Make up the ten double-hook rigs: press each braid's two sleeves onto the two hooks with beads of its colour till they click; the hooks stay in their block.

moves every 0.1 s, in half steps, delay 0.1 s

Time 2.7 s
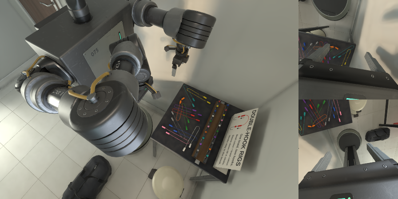C559 R489645333500600500447500415110e483557275 L540678408500600500553500585110e535574358

hold
Le504488508
Le511468519
Le516452530
Le517448535
Le515458532
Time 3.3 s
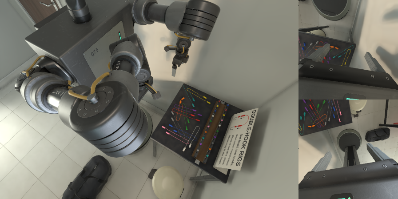C559 R489645333500600500447500415110e483557275 L540678408500600500553500585110e536569361

hold
hold
hold
hold
B495500493
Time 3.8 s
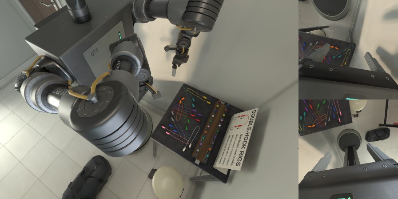C559 R489645333500600500447500415110e483557275 L541678408500600500553500585110e538564365

B485500480
B473501463
B462502447
R487496501 L489494498 B453503436
B448503431
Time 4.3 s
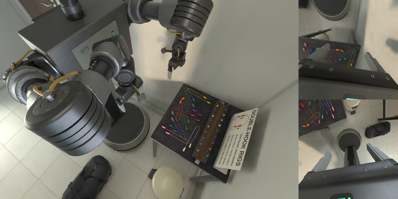C559 R473645333500600500438500422110e465557276 L533678401500600500562500578110e528564360

R496498502 B447503429
B450503432
B456503439
B465502453
B475501468
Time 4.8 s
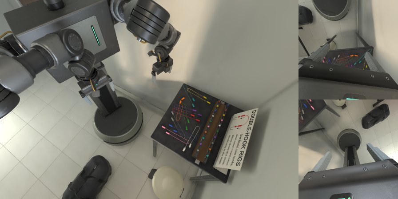C559 R439645340500600500421500439110e417557286 L513678391500600500579500561110e498564352

L506502499 B487501485
B497500492
R509502497 L507504500 B501500488
B501500476
B500500464
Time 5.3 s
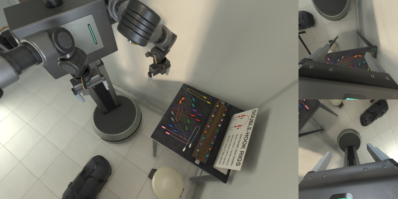C559 R433645341500600500417500444110e404557291 L510678388500600500583500556110e490564351

B500500453
R492498502 L494496498 B500500444
B500500437
B500500430
B500500424
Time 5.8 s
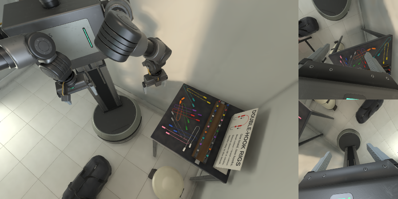C559 R418645336500600500408500461110e383556292 L503678368500600500592500539110e478564336

R497500501 B500500420
B500500417
B500501417
B500501418
B500501421
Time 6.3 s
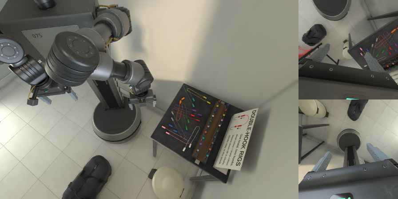C559 R394645334500600500401500489110e349557301 L485678339500600500599500511110e453564316

B500501424
B500501430
B501501435
R500500500 B501501444
B500501453
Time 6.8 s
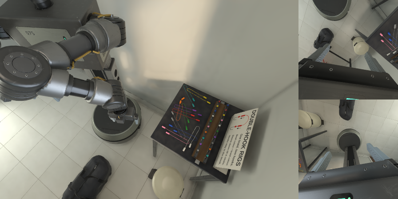C559 R374645337500600500401500515110e321557318 L463678319500600500599500485110e425564305

R503500499 B500501464
L503500502 B500501475
B500501485
R503500499
hold
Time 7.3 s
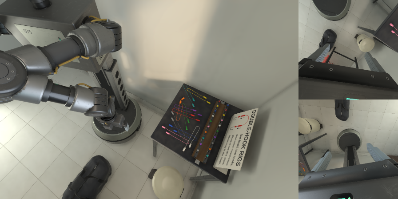C559 R367645340500600500403500525110e310557328 L454678313500600500597500475110e412564303

hold
L502500501
hold
hold
L500500500
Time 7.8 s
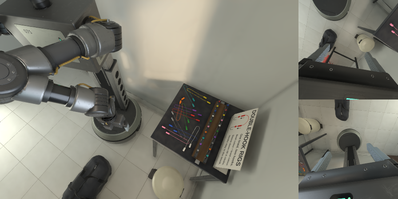C559 R367645340500600500403500525110e310557328 L454678313500600500597500475110e412564302

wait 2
R500496500 L500496500 B500500500
R500484500e500484500 L500484500e500484500
R500466500e500466500 L500466500e500466500
R500450500e500452500 L500450500e499450502
R501442503e498446503 L499442502e499442504
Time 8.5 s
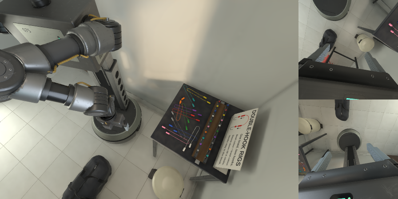C559 R367642340500600500403500525110e310554328 L454675313500600500597500475110e412560303

R501444503e498446503 L499444502e499444504
R500448500e499448502 L500448500e499448502
R500458500e501456498 L502456501e499458497
R500470500e503466495 L500468500e502470494
R500486500e503482495
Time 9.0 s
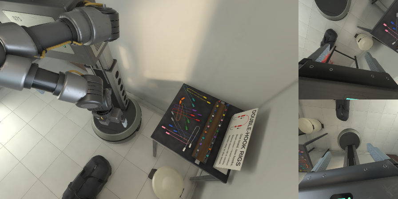C559 R367629340500600500403500525110e310541329 L454662313500600500597500475110e412548303

Re502496497
hold
hold
hold
L502500501
L506502499498500499500
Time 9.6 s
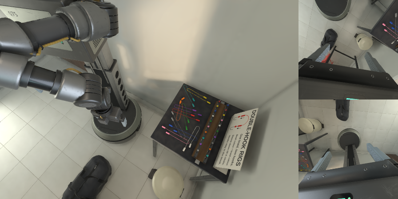C559 R367628340500600500403500525110e310539328 L454660313500600500597500475110e412546302

L519506493496502495500
L534510489494506491500e499526490
L552514484492508487500e498544484
L569518479488512482500e499558480
L587520474485516476500e500572478
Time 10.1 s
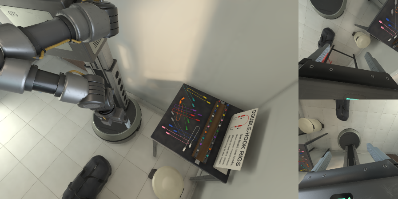C559 R367628340500600500403500525110e310539328 L459662311505600497596494472110e412550300

L601516471484520470500e502584479
L615510468483526465500e502594482
L625502467483532457500e505606484
L630494464484538451500e506618492
L627482460487544448500e506626499
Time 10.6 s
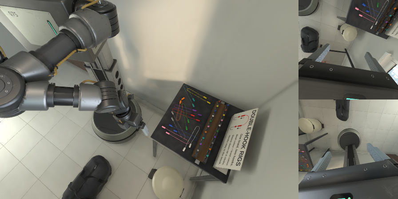C559 R367628340500600500403500525110e310539328 L484665304528594481584466458110e414571295

L621470455489552445500e508638506
L610456450491558441500e511640517
L590454447495562439500e512646532
L567450442499566440500e513638538
L542450437502570439500e516636549
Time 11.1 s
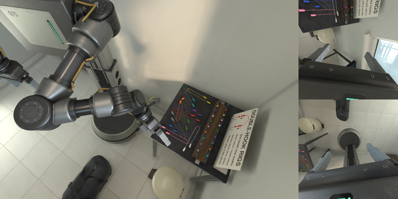C559 R367628340500600500403500525110e310539328 L512658293552573456537434435110e417602297

L517454434503572442500e519630558
L493462438505572446500e519622563
L473472444506570451500e519610565
L458482451508568455500e519602565
L447492457508564459500e522588565
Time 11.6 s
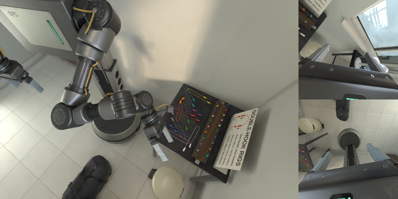C559 R367628340500600500403500525110e310539328 L515649278547552428465436431110e421630309

L443500467506558466500e521572559
L443506474506550473500e518560553
L449510483504542479500e515546546
L457508488503534485500e513534535
L468508493502524489500e510524525
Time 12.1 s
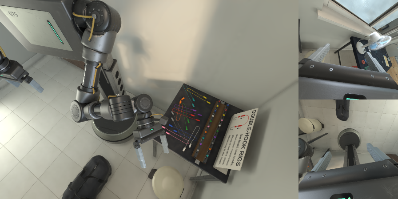C559 R367628340500600500403500525110e310539328 L502649270524547415424455454110e425647323

L481504497501514496500e504512515
hold
hold
hold
hold
L506496499501502496500
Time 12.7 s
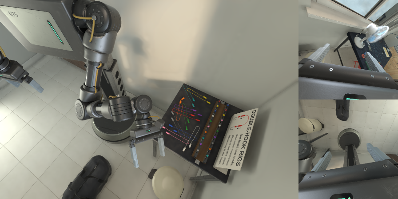C559 R367628340500600500403500525110e310539328 L498650269516547413417459463110e426650327

L516490498502504489500e523512505
L527482499503508478500e544524513
L539476499505514467500e566534517
L547468498508520455500e586540523
L547464498511526447500e605542533
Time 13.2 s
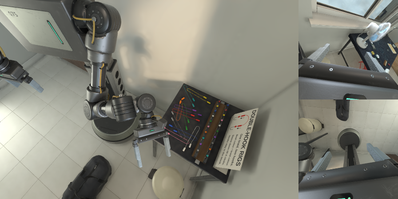C559 R367628340500600500403500525110e310539328 L503647269518546413409475468110e433654328

L543464497516532439500e623540543
L533468498521538432500e636536552
L521478497527544427500e647528561
L507492500531548427500e651516566
L498510503539552427500e651500569
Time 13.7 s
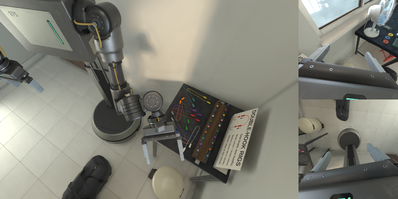C559 R367628340500600500403500525110e310539328 L511640268519551416405531498110e464664340

L490528512543556428500e650486571
L486546522547556433500e639472568
L486558532548554438500e628462563
L489566538549550444500e616454557
L495566544545544453500e599452546
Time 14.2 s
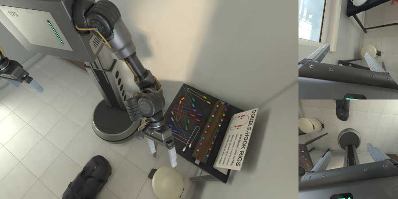C559 R367628340500600500403500525110e310539328 L509650273519570431446566553110e499660357

L498560547541538463500e581454537
L502552544534530470500e563458528
L503540535527522477500e544466520
L503524524519514486500e528478512
L502510511e512490503
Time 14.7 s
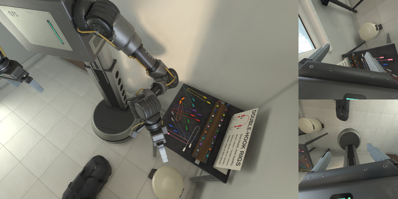C559 R367628340500600500403500525110e310539328 L509662282524582449482556581110e518649366

hold
L500500500500500500500
hold
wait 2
L499498497501504496500
L498494492502512487500
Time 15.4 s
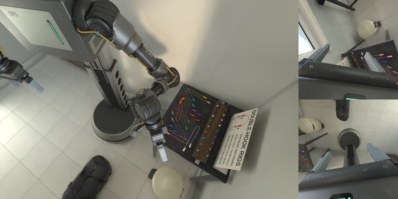C559 R367628340500600500403500525110e310539328 L510663283525583450484554583110e519648366

L498490484504524476500e517482489
L497488479506534466500e524474485
L496486473508544455500e530466479
L494484470510554444500e536458478
L492482466514564435500e541446474
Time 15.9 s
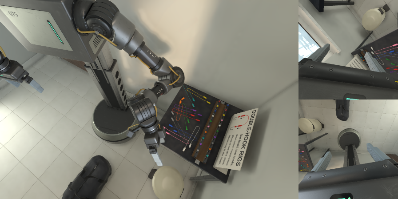C559 R367628340500600500403500525110e310539328 L509661279533578447520550585110e523643363

L486484467518574426500e544438474
L484490470522580419500e545430475
L482498476525586411500e547420476
L483506486530592407500e549410477
L486518500535596403500e547402480
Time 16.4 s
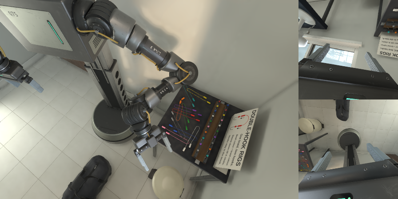C559 R367628340500600500403500525110e310539328 L506659271542563434585499553110e534627357

L495532518541596402500e542396484
L509546537548596402500e540390490
L523554559552592407500e535384494
L544562582557590411500e530380498
L565562605560584417500
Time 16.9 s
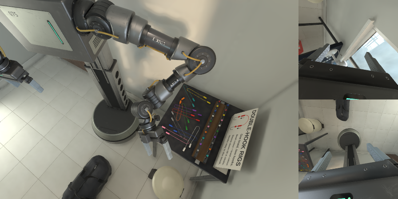C559 R367628340500600500403500525110e310539328 L509668278533559426562427470110e545602353

L584554623565580423500
L596544638566572433500e510376514
L605528646565562442500e502386516
L608514653562552450500e500396522
L605502656562546457500e494402520
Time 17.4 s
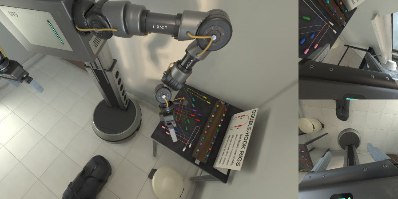C559 R367628340500600500403500525110e310539328 L531679309530576443483446418110e548573355

L596490648555538467500e492412523
L582482633550528475500e488426521
L569478617542520480500e490438519
L552478595533516486500e490452515
L536480569525510490500e492464509
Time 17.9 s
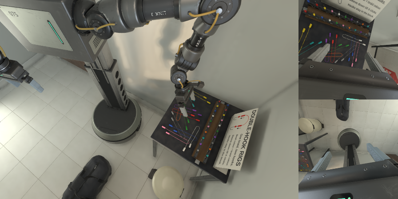C559 R367628340500600500403500525110e310539328 L551675342538587469451490414110e546553360

L522488543516506494500
L508494520
hold
hold
hold
hold
